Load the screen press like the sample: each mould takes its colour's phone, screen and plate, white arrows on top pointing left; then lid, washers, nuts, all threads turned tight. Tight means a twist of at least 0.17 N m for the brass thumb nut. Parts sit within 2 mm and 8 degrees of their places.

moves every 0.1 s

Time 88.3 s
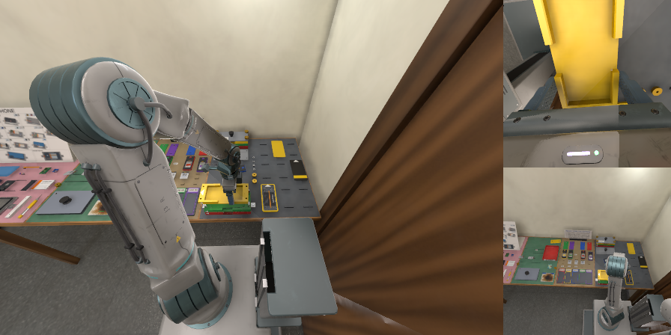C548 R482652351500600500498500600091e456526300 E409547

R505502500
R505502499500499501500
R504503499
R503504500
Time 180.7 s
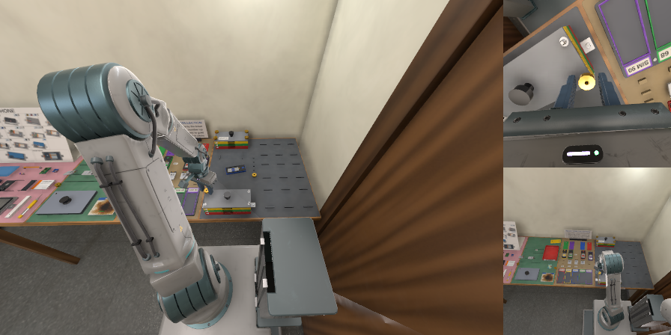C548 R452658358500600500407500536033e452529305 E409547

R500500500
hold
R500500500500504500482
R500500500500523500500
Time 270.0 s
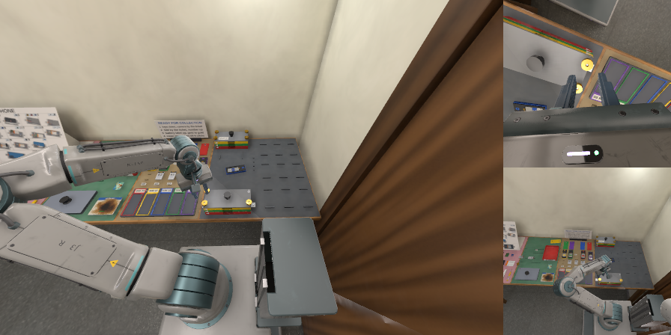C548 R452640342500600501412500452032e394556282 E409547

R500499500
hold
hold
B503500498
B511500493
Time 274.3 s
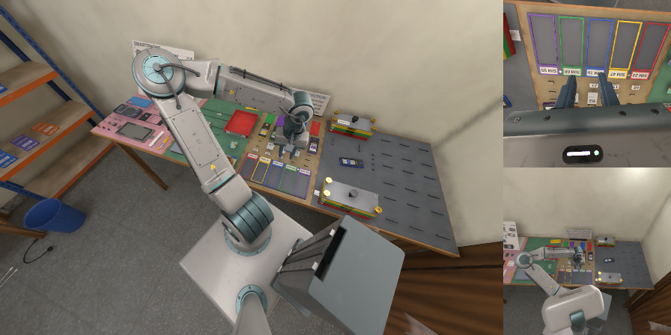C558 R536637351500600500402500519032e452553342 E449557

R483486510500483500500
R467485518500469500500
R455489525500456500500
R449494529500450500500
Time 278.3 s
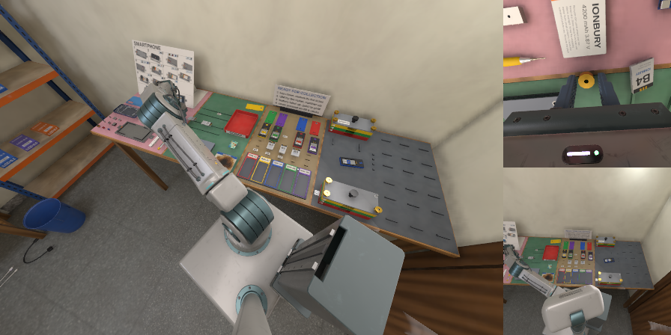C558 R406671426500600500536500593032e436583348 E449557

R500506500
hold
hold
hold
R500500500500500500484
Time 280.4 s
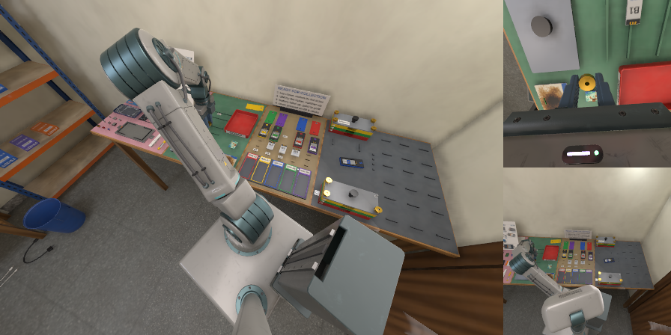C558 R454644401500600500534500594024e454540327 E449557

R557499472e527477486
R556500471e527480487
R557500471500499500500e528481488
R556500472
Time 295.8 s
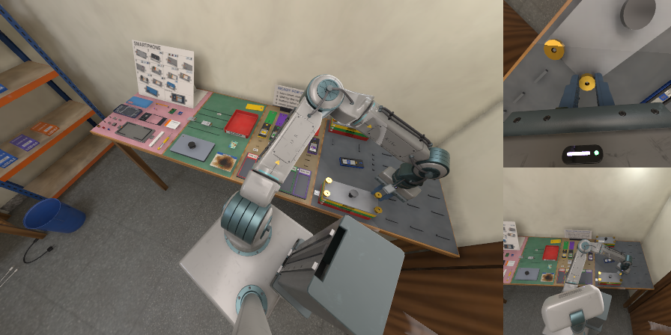C558 R626655316500600501445500584023e550573354 E449557

R500502499500478500500
R500502500500456500500e501490493
R500500500500446500500
R500500500500443500500
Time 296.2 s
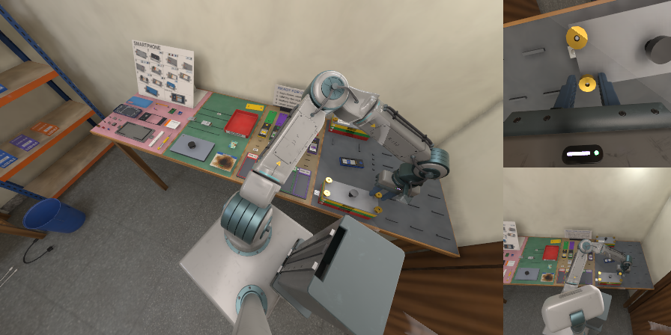C558 R626655316500600500406500534033e551569351 E449557

R500499499500443499500e501484489
R500499500500444499500
R499500501500444500500
R500500500500444500500
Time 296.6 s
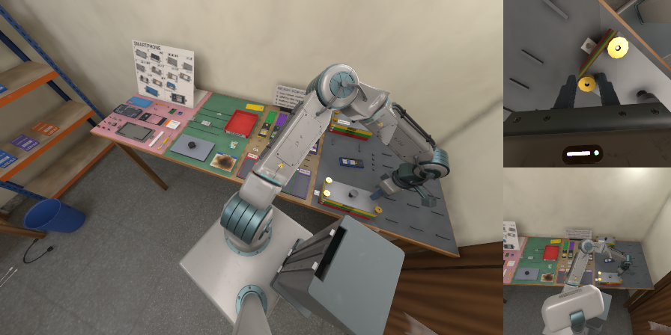C558 R626655316500600500407500463033e551562346 E449557

R500499499500444499500
R500499500500444499500e502485485
R500500500500444500500
R500500500500444500500
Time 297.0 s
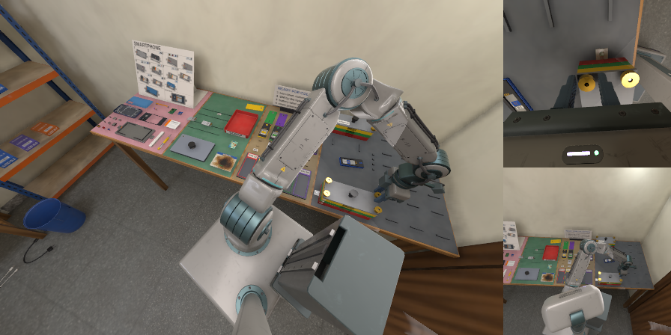C558 R626656315500600500475500403033e552555339 E449557

R500499500500444500500
R499499500500444500500
R500500500500444499500e502489483
R500500500500444499500
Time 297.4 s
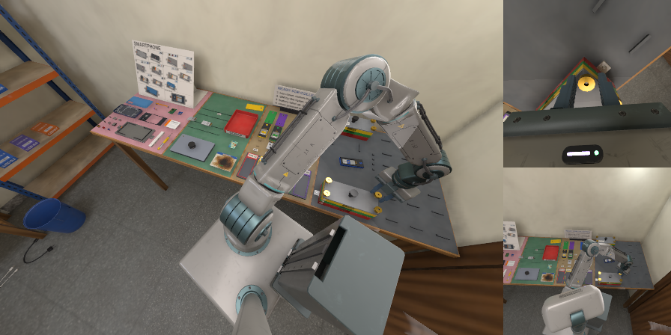C558 R626655316500600500546500411033e553549331 E449557

R500499500500443500500
R500499500500443500500
R500499500500444499500
R499500500500444499500
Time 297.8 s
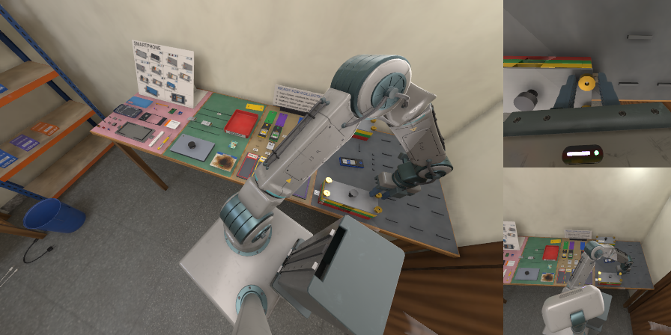C558 R626655316500600500599500486033e555545323 E449557

R500500500500444500500
R500500500500444500500
R501499500500444499500e503495485
R500499500500444499500
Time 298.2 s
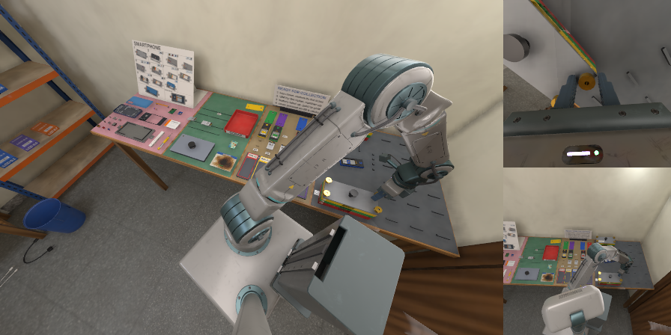C558 R626655316500600500577500564033e556542315 E449557

R500500500500444500500
R500500500500448500500
R500500500500468500500
R499500500500488500500
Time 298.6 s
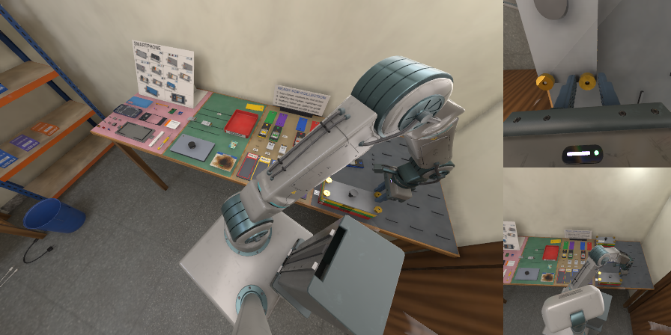C558 R626655316500600500529500596033e558541309 E449557

hold
hold
R500500500500524500487
R500500500500547500500
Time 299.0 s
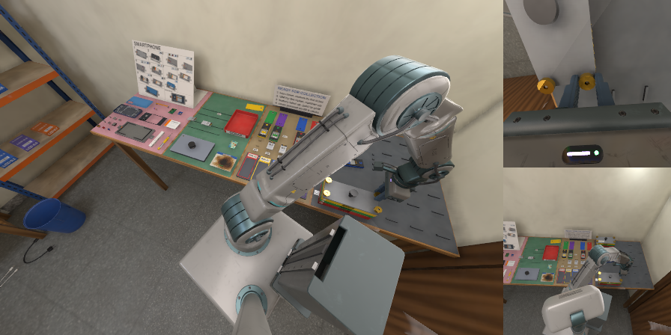C558 R626655316500600500548500588023e557541309 E449557

R499500500500556500500
R500500500500556500500
R500500500500556501500
R500500500500556501500e496507521
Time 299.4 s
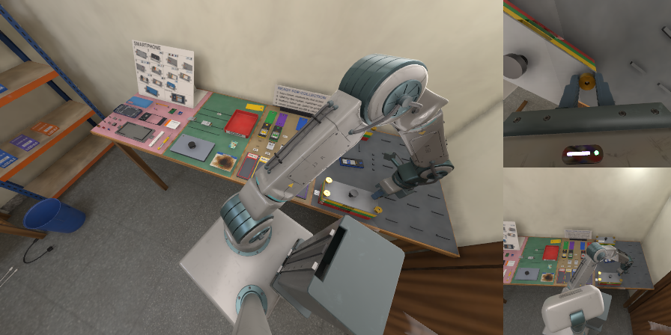C558 R626655315500600500594500534023e556543317 E449557

R500500500500556500500
R500500500500556500500
R500500500500557500500
R500501500500557501500
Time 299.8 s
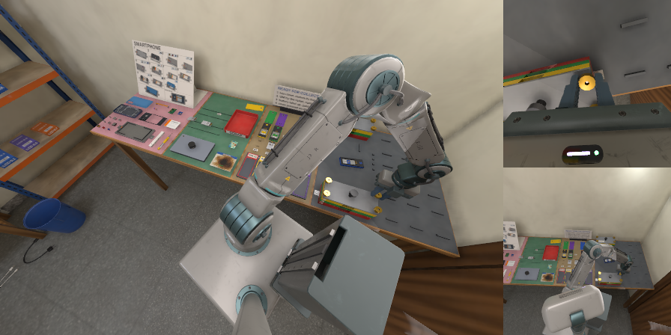C558 R626655316500600500588500452023e554546325 E449557

R500501500500556501500
R500501500500556501500e497513522
R500501500500556500500
R500501500499556500500
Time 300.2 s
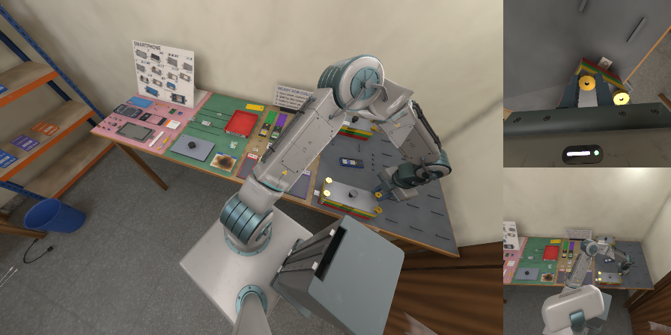C558 R626655316500600500513500401023e553551334 E449557

R500501499500556501500
R500501499500556501500
R500501499500556501500e498518519
R500501499499556500500
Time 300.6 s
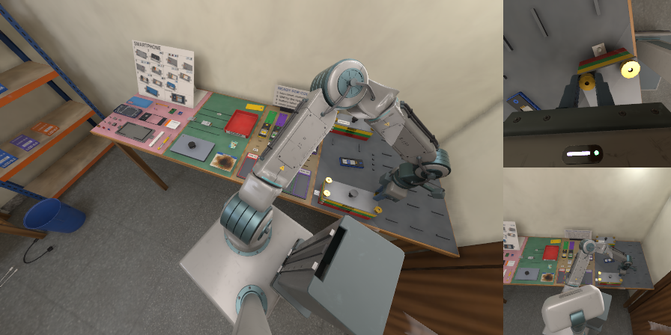C558 R626655316500600501436500424023e551557341 E449557

R500501499499556500500
R500501499500557501500
R500501499500557501500
R500501499499556501500e499519515
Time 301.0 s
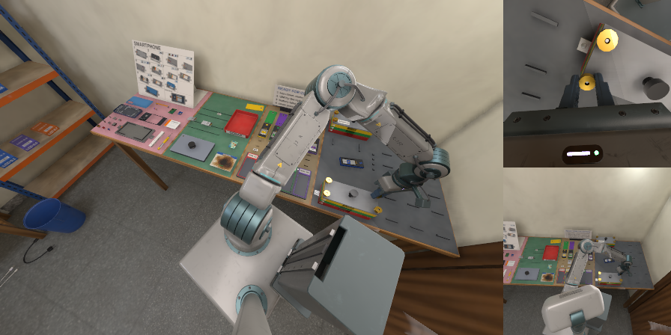C558 R626655316500600500400500497023e551564348 E449557

R500501499499556501500
R500501499500556500500
R500501499500556500500e499518512
R500501499500553501500
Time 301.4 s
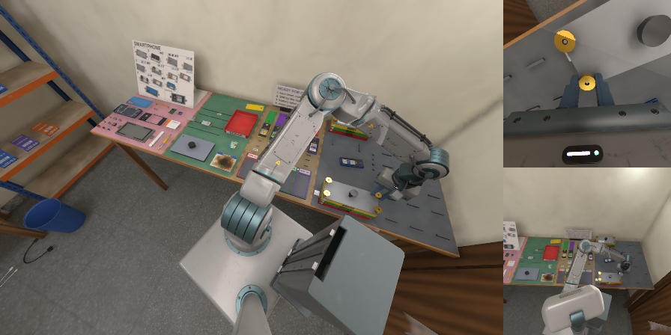C558 R626655316500600501423500564023e550571353 E449557

R500502499499533501500
R500502499499508500510
R500502499500479500500
R500501500500456500500e500489493
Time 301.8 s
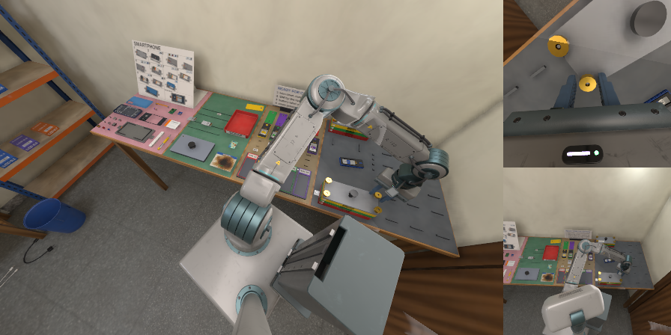C558 R626656316500600500428500569033e550573353 E449557

R500500499500445499500
R499500500500444499500
R500499500500444500500e501484489
R500499500500444500500
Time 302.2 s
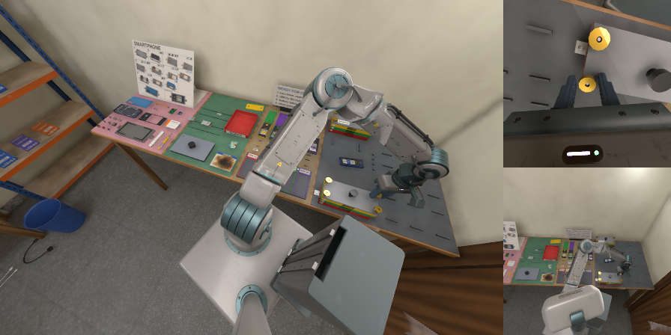C558 R626655316500600500400500493033e551566349 E449557

R500500500500444500500
R500500500500444500500e501485487
R500499500500443499500
R500499500500443499500
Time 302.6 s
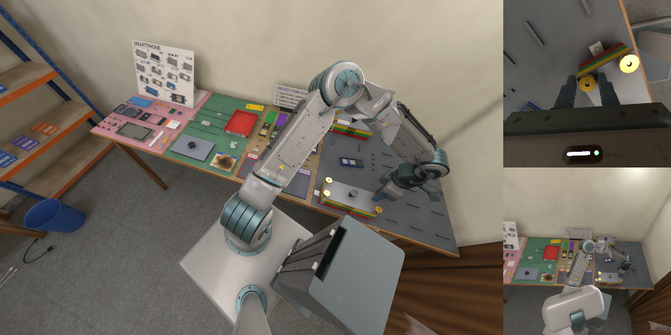C558 R626656316500600500430500428033e551559343 E449557

R500499500500444500500
R500500500500444500500e503487485
R500500500500444500500
R499500500500444500500
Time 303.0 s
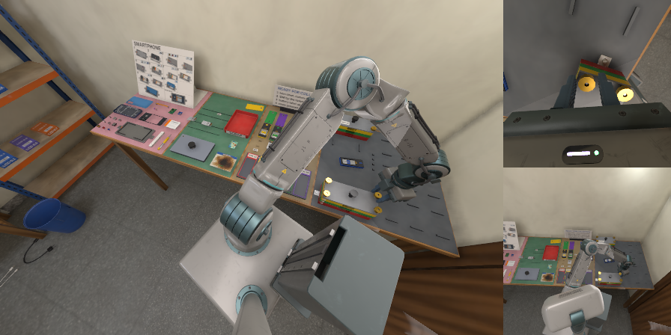C558 R626656316500600500517500401033e552553336 E449557

R500499500500444500500
R500499500500444499500
R500499500500444499500
R500499500500444500500e503492483
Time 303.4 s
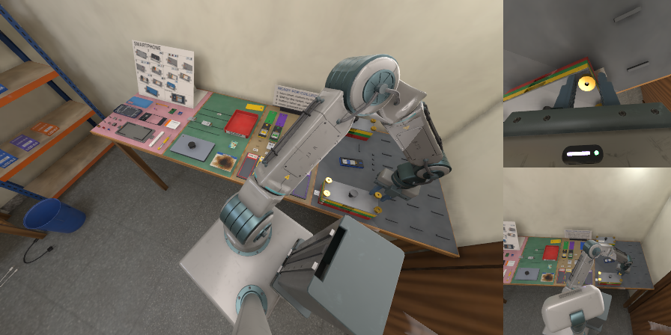C558 R626656316500600500585500447033e554547327 E449557

R500500500500444500500
R500500500500444500500
R500499500500444499500
R500500500500444499500
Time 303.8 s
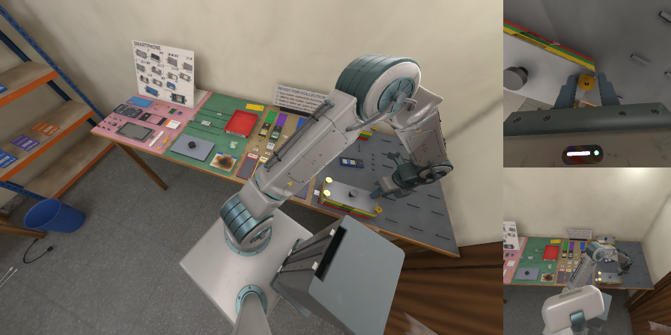C558 R626655316500600500596500527033e555544319 E449557

R500500500500444500500
R500500499500448500500
R500499500500467500500
R499499501500488500500
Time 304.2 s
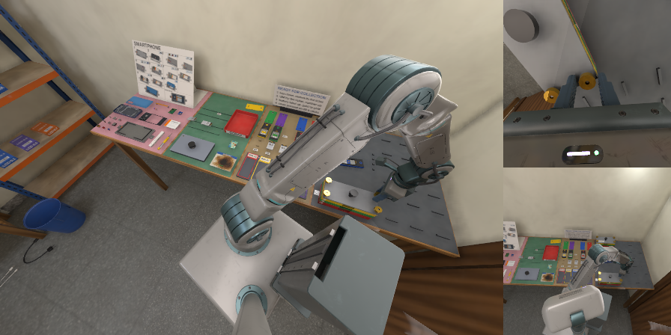C558 R626655316500600500564500577033e557542312 E449557

R500500501
hold
hold
hold
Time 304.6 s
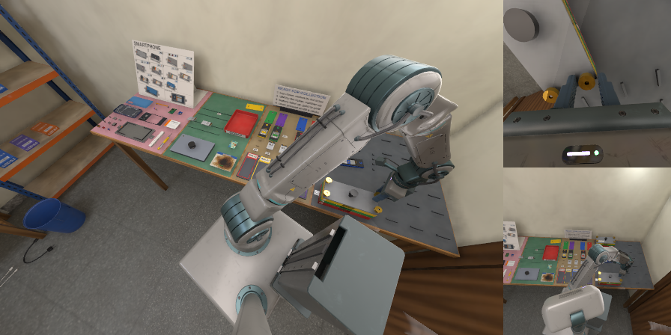C558 R626655316500600500564500577033e557542312 E449557

R499500500500523500487
R499500500500546500500e496504519
R499500501500556500500
R500500500500556500500
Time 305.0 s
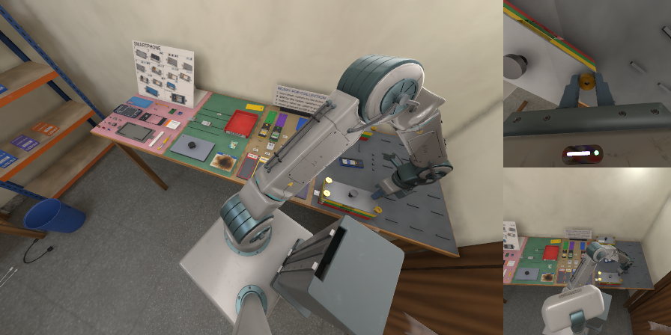C558 R626656315500600500594500533023e556543318 E449557

R500501500500556501500
R500501500500556501500
R500501500500556501500
R500501500500556500500
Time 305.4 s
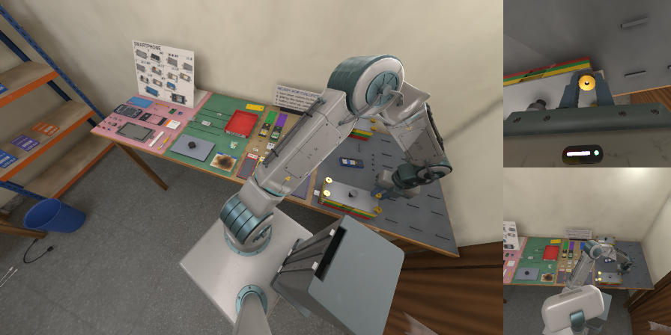C558 R626656316500600500588500453023e554546326 E449557

R501501500500557500500e496513522
R501501500500557501500
R501501500500556501500
R501501500500556500500
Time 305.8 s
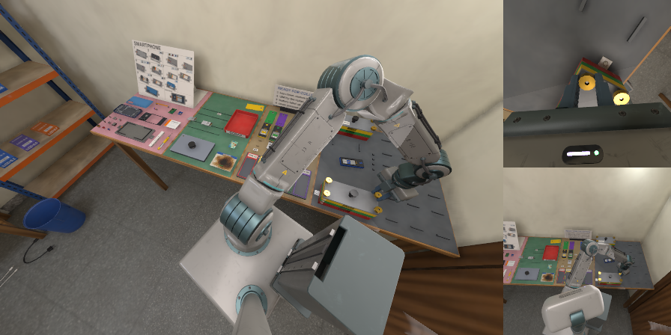C558 R626655316500600501523501403023e553551334 E449557

R501501500499556500500
R501501499499556501500e498517520
R501501499500556501500
R501501499500556500500
